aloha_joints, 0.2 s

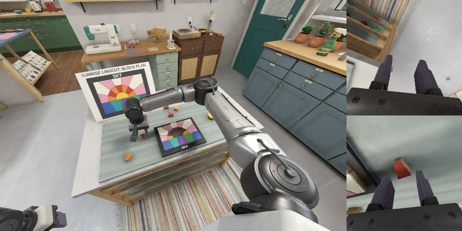R joints 86 53 -94 101 87 -83 95, 528 -295 799, 0 0 -100, 74 68 0, 41. L joints 82 34 -86 102 83 -91 47, 520 132 821, 0 1 -100, 35 94 1, 42. Torso joints 253. Base. Head -60 47. Camera 199 -69 1322, 34 -59 -74, -87 -50 0
[1.437, 0.596, -1.496, 1.774, 1.457, -1.597, 0.815, 0.45, 1.507, 0.925, -1.649, 1.759, 1.511, -1.451, 1.665, 0.44, 0.253, 0.000, 0.000, 0.000, -1.049, 0.829]

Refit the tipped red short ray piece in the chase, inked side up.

[1.437, 0.596, -1.496, 1.774, 1.457, -1.596, 0.815, 0.45, 1.487, 0.921, -1.654, 1.753, 1.497, -1.433, 1.666, 0.44, 0.253, 0.000, 0.000, 0.000, -1.047, 0.829]
